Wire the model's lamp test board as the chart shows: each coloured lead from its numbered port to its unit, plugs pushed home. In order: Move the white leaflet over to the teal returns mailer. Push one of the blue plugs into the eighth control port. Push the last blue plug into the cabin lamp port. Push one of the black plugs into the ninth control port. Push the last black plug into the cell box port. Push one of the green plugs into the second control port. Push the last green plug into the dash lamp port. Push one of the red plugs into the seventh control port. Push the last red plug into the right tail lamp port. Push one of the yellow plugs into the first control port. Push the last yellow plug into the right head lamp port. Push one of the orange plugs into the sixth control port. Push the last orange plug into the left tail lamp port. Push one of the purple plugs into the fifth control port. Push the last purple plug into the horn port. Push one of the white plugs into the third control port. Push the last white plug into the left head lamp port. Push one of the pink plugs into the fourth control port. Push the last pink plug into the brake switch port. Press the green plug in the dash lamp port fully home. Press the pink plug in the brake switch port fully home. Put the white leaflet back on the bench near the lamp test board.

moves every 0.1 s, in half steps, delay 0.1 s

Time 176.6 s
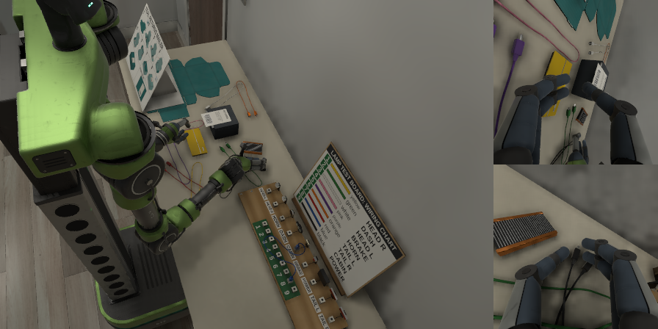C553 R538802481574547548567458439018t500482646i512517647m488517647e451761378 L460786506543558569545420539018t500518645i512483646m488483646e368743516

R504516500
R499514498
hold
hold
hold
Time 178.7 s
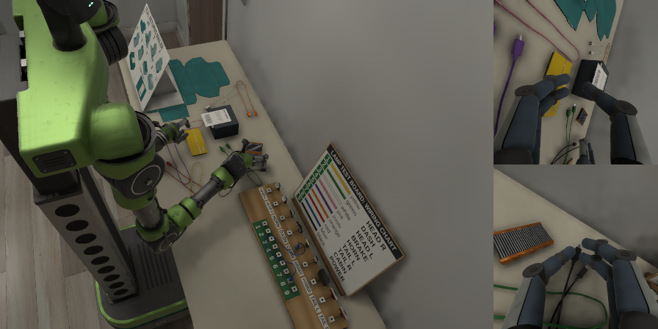C553 R539793481574547549567459438006t500491646i512517647m488510645e451761379 L460786506543558569545420539018t500518645i512483646m488483646e368743516

R472360489531494518500
R470360488531492520500
R470360490530490522500
R470360490528486523500
R471360492527482524500
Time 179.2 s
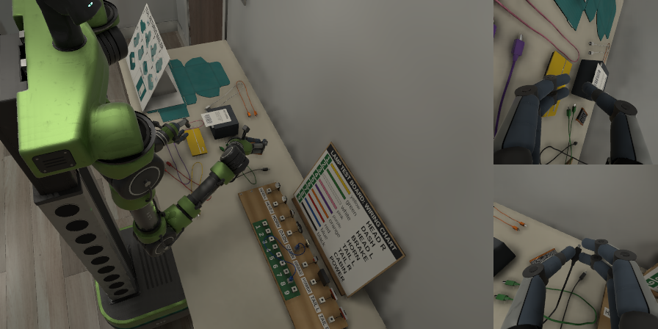C553 R534767479566545560573481435006t500491646i512517647m488510645e450761377 L460786506543558569545420539018t500518645i512483646m488483646e368743516

R470362490523478525500
R470360490521476526500
R470360490518474525500
R472362489516472524500
R474368489513472523500
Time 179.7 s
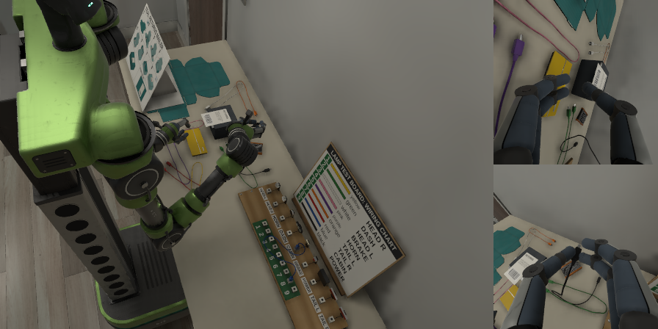C553 R528739478549545575583504444006t500491646i512517647m488510645e457761382 L460786506543558569545420539018t500518645i512483646m488483646e368743516

R477376490510472520500
R479388491507474517500
R479398491505476513500
R480408493503478512500
R483418494502480510500
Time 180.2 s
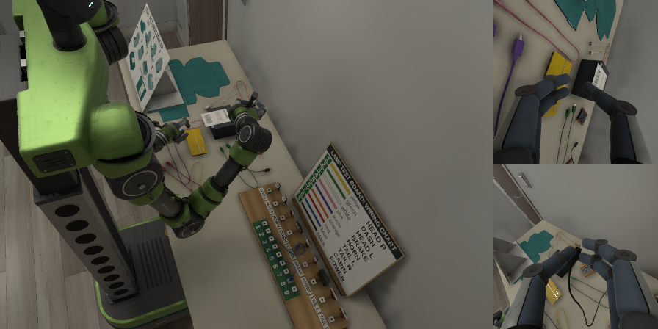C553 R523716477528545585590519460006t500491646i512517647m488510645e473757390 L461786506543558569545420539018t500518645i512483646m488483646e368743516

R484428493501484508500
R485436495502486506500
R487442494502488506500
R488448496501488504500
R490454495500490504500
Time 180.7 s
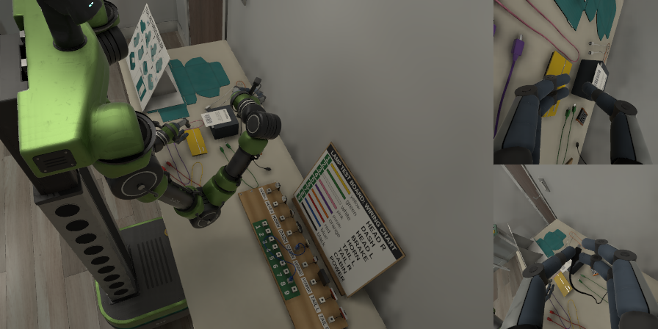C553 R520702476516545588593524471006t500491646i512517647m488510645e484751396 L461786506543558569545420539018t500518645i512483646m488483646e368743516

R490460497499492503500
R494472496
hold
hold
hold
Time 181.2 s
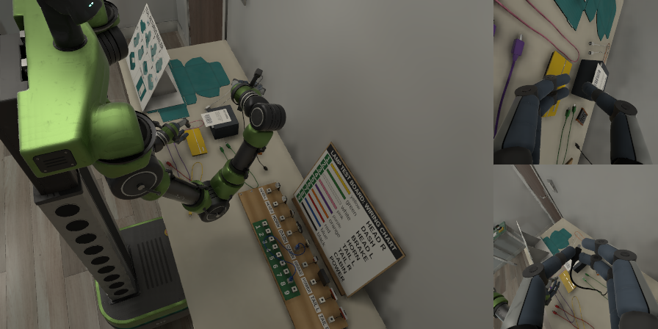C553 R518695476511546588593526475006t500491646i512517647m488510645e490748399 L461786506543558569545420539018t500518645i512483646m488483646e368743516

hold
hold
hold
hold
hold
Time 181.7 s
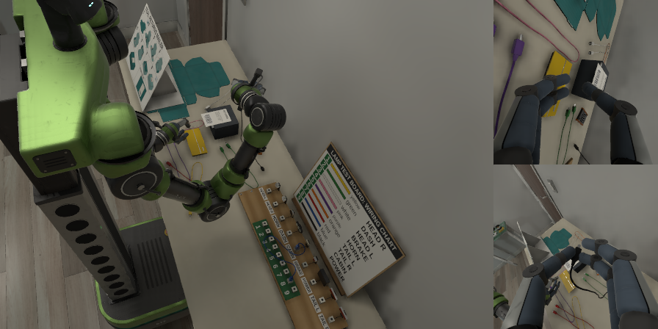C553 R518695476511546588593526475006t500491646i512517647m488510645e490747399 L460786506543558569545420539018t500518645i512483646m488483646e368743516

hold
hold
hold
hold
hold
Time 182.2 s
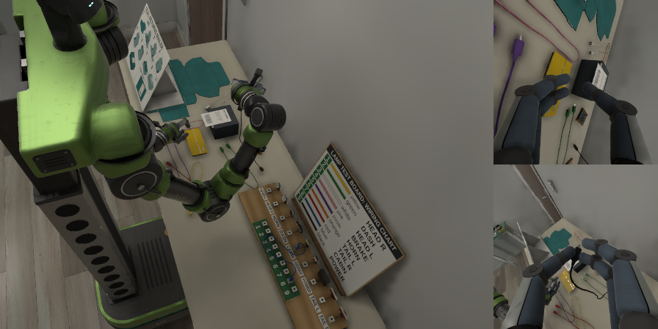C553 R518695476511546588593526475006t500491646i512517647m488510645e490747399 L460786506543558569545420539018t500518645i512483646m488483646e368743516

hold
hold
hold
hold
hold
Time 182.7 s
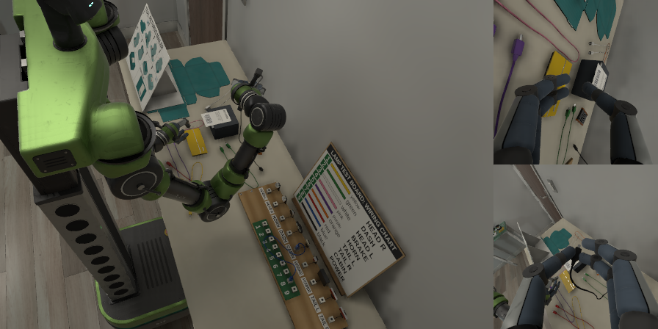C553 R518695476511546588593526475006t500491646i512517647m488510645e490747399 L460786506543558569545420539018t500518645i512483646m488483646e368743516

R497500454495504510500
R497502411490510519500
R504510374484518526500
R514518361481526527500
R526528363479532528500
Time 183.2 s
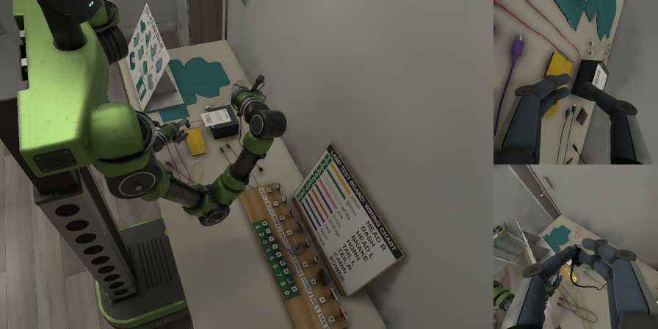C553 R518695466511550586590532470006t500491646i512517647m488510645e491748395 L460786506543558569545420540018t500518645i512483646m488483646e368743516

R535534370480538525500
R542538378481540523500
R545540385483544522500
R547540389482544520500
R546540392484546519500
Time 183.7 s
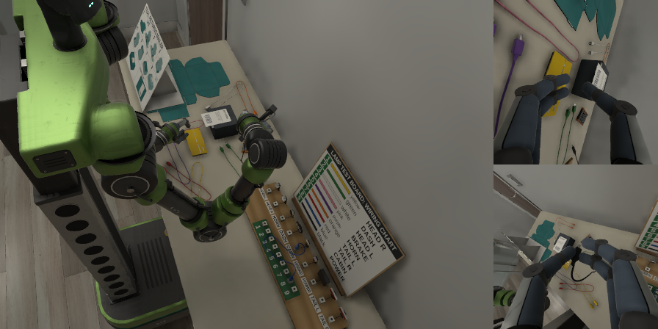C553 R526702440521563575574540446006t500491646i512517647m488510645e490751382 L460786506543558569545420539018t500518645i512483646m488483646e368743516

R546538392485546517500
R544538393487548516500
R541538391489548515500
R539538392489550515500
R537538391488550513500
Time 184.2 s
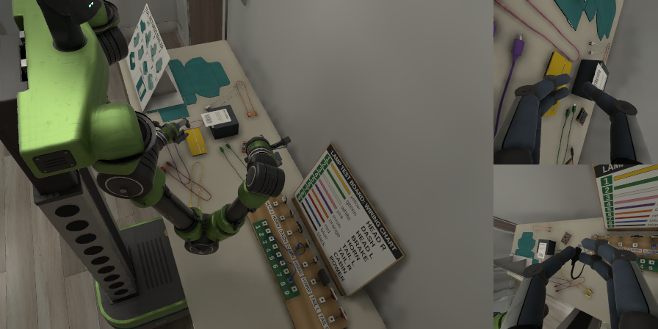C553 R535710419534573560548541423006t500491646i512517647m488510645e486753373 L461786506543558569545420539018t500518645i512483646m488483646e368743516

R534536390488550513500
R529536388490550513500
R524536387490550513500
R519536385489550511500
R515534385489548511500
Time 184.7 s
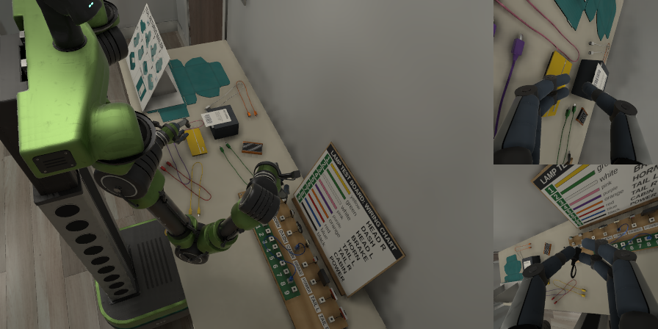C553 R543718397544580541515539409006t500491646i512517647m488510645e480755367 L461786506543558569545420539018t500518645i512483646m488483646e368743516

R510534382489548511500
R507534381489550511500
R503534381487550510500
R496532381487550510500
R490532381487550510500
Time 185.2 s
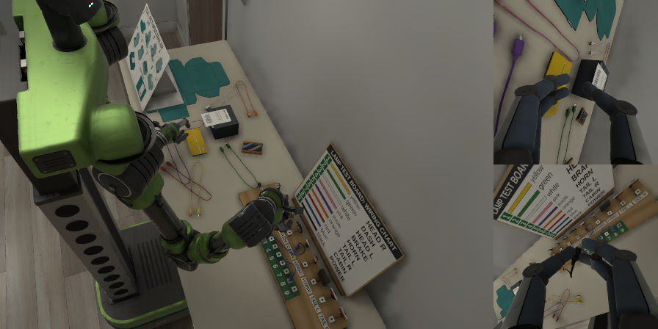C553 R546725374548585520482532407006t500491646i512517647m488510645e475757363 L461786506543558569545420539018t500518645i512483646m488483646e368743516

R485530379487550510500
R478530380487550510500
R475528381485548510500
R466528382485548510500
R463526384485548510500
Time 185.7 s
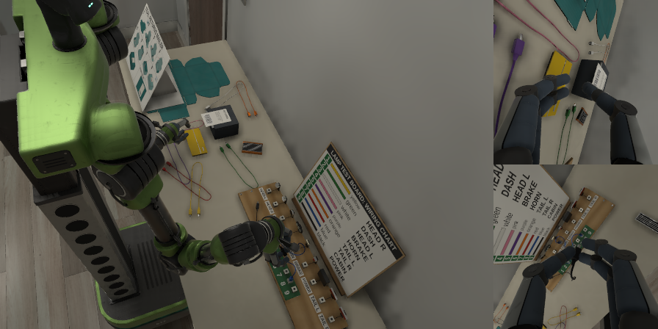C553 R543731350545589497450523416006t500491646i512517647m488510645e470758361 L460786506543558569545420539018t500518645i512483646m488483646e368743516

R457524386483548511500
R453522387483548511500
R449520391482548514500
R445518393482548514500
R442516396480546514500
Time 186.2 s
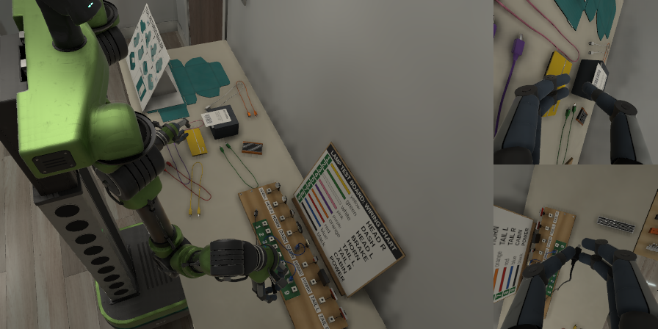C553 R536736326534591475425510435006t500491646i512517647m488510645e466758360 L460786506543558569545420539018t500518645i512483646m488483646e368743516

R441514399478546515500
R440510403476544516500
R440506408476544516500
R442502413475542518500
R444498419475542518500
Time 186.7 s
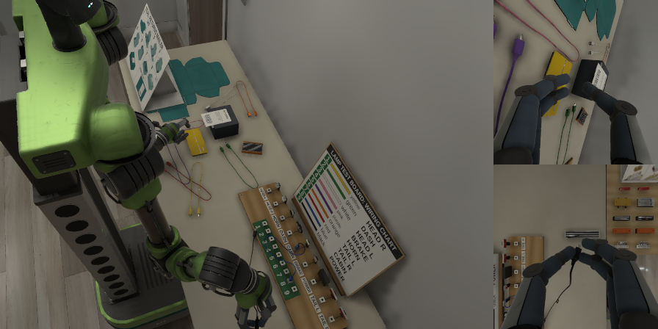C553 R524739306514588455408494460006t500491646i512517647m488510645e464759359 L460786506543558569545420539018t500518645i512483646m488483646e368743516

R454494426472540522500
R463490433470538522500
R478486444468534523500
R492480454465528527500
R516476470463524527500
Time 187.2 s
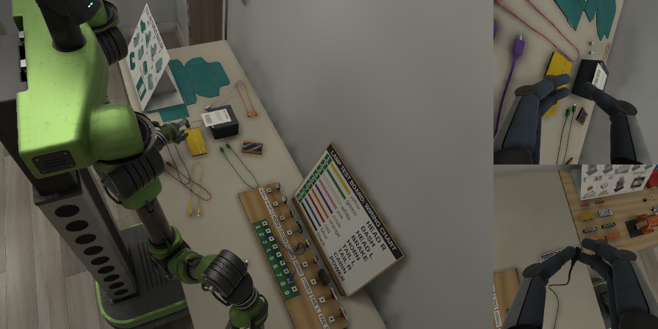C553 R515738291488579440403477489006t500491646i512517647m488510645e466758358 L460786506543558569545420539018t500518645i512483646m488483646e368743516

R534472482463518527500
R535478495471512520500
R522486500
hold
R500496500
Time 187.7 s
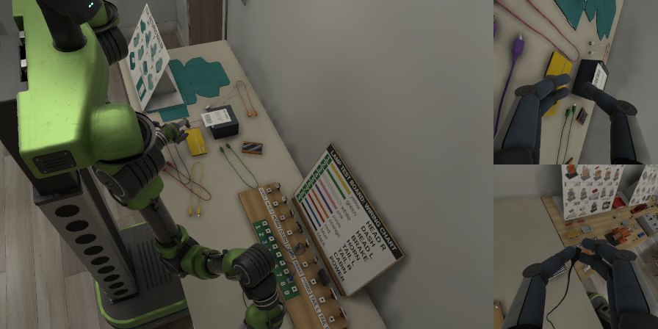C553 R519734287469562428408462507006t500491646i512517647m488510645e472757359 L461786506543558569545420539018t500518645i512483646m488483646e368743516

hold
hold
hold
hold
hold
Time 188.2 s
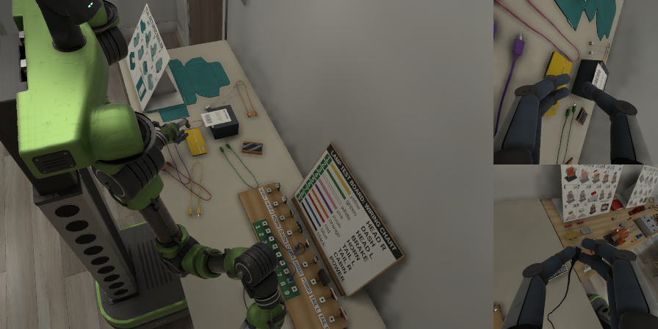C553 R519733287469561427408461507006t500491646i512517647m488510645e472757359 L460786506543558569545420539018t500518645i512483646m488483646e368743516

hold
hold
hold
R514522518513496495500
R532544537527490492500
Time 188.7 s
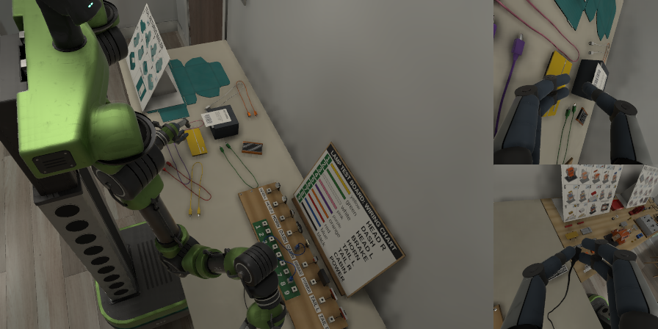C553 R519733287469561427408461507006t500491646i512517647m488510645e472757359 L460786506543558569545420539018t500518645i512483646m488483646e368743516

R544562556538488487500
R549568565544486485500
R548570572546486486500
R548568573546484486500
R545566575546484486500
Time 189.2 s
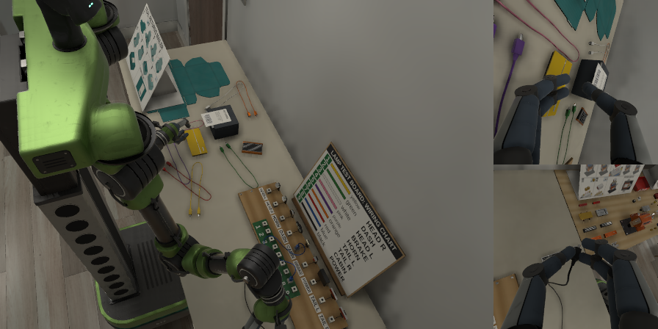C553 R527744297479577440405468493006t500491646i512517647m488510645e471757360 L461786506543558569545420539018t500518645i512483646m488483646e368743516

R545564575546484486500
R545560575546486486500
R546556574547486488500
R548552572547486488500
R551548568548486485500
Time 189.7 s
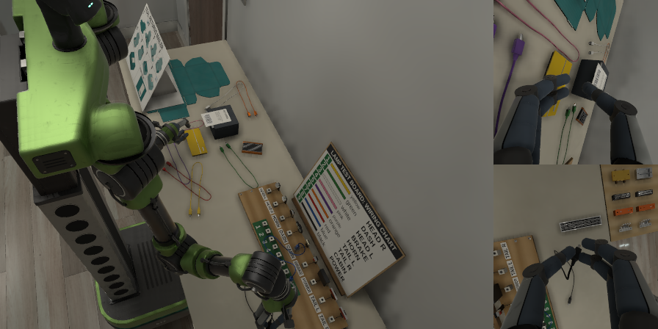C553 R536757312490593465405481475006t500491646i512517647m488510645e469758361 L460786506543558569545420539018t500518645i512483646m488483646e368743516

R552544568548488485500
R554542565548488485500
R555538562546488486500
R554536560546488486500
R553534559546488486500
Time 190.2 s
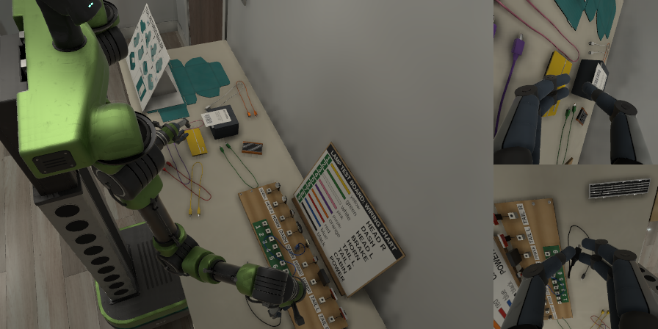C553 R547767326500600496407499463006t500491646i512517647m488510645e469758361 L460786506543558569545420539018t500518645i512483646m488483646e368743516

R551534559546488486500
R549536560547488488500
R546538562547486488500
R542540563547486488500
R536540559545488489500
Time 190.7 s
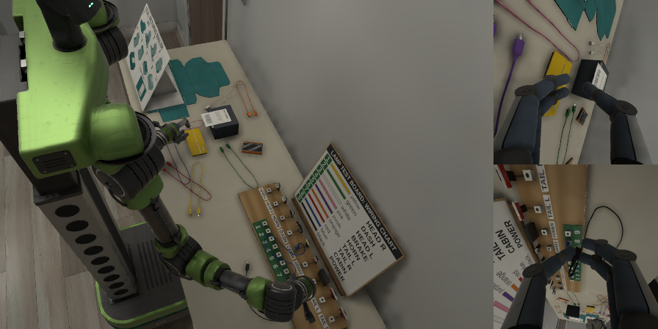C553 R558774339507596527411518458006t500491646i512517647m488510645e471757359 L461786506543558569545420539018t500518645i512483646m488483646e368743516

R526530544533492491500
R514518525
hold
hold
hold
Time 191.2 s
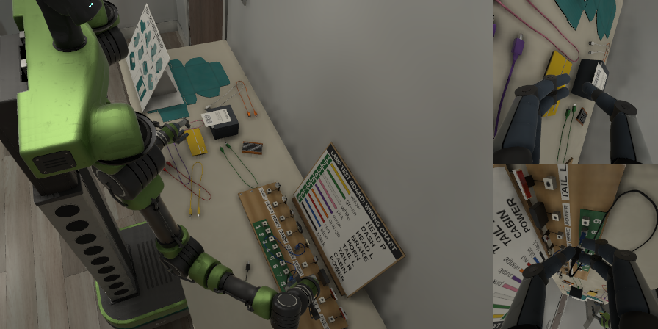C553 R563779347509588546415531458006t500491646i512517647m488510645e472757359 L461786506543558569545420539018t500518645i512483646m488483646e368743516

hold
hold
R497502499
R497524499
R499548496
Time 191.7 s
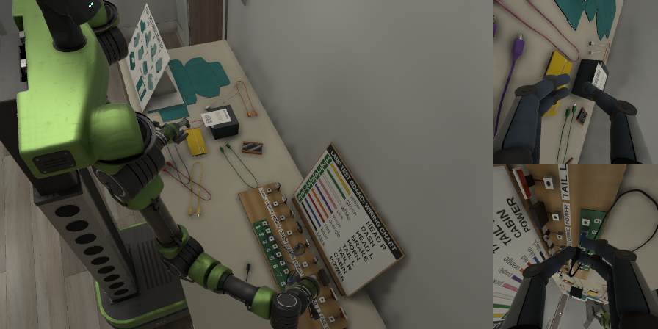C553 R563780347510588547415531458006t500491646i512517647m488510645e472757359 L461786506543558569545420539018t500518645i512483646m488483646e368743516

R499568496
R498572494
R499556496
hold
hold
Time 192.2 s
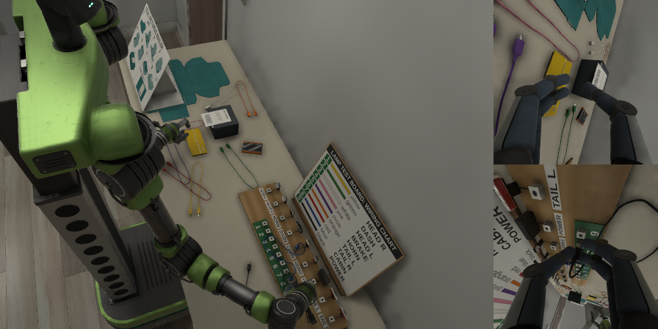C553 R563791346509588547415531458006t500491646i512517647m488510645e471757360 L461786506543558569545420539018t500518645i512483646m488483646e368743516

hold
hold
hold
hold
hold
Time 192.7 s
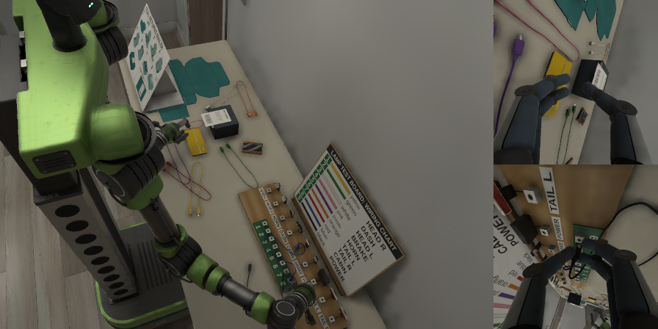C553 R563793346510588547415531458006t500491646i512517647m488510645e470757360 L461786506543558569545420539018t500518645i512483646m488483646e368743516

R501502502
R503504503499500498500
R503510503
R501514502
R499516503
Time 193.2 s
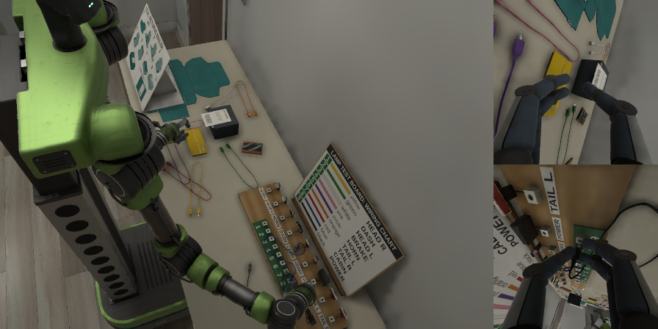C553 R563793347510588546415532458006t500491646i512517647m488510645e471757360 L461786506543558569545420539018t500518645i512483646m488483646e368743516

R498516501
R498516501
R500516500
R501516502
R503516501
